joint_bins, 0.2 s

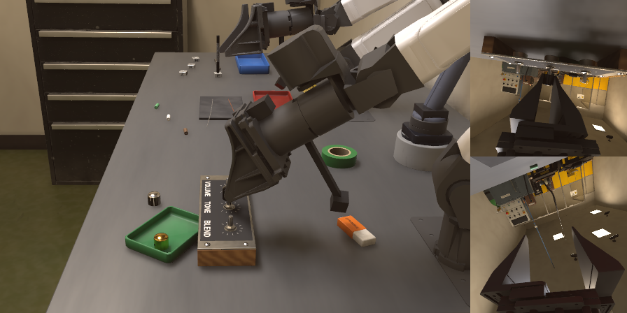R joints -16 -50 172 -25 65 4, 348 -306 126, 98 15 -11, -14 98 12, 75. L joints 17 -26 156 -5 92 1, 352 217 51, 79 -21 -58, 26 97 1, 18. Camera 385 849 393, -5 -91 -41, -100 4 2

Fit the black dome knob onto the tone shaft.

128 128 128 128 128 128 255 127 128 131 122 126 128 27
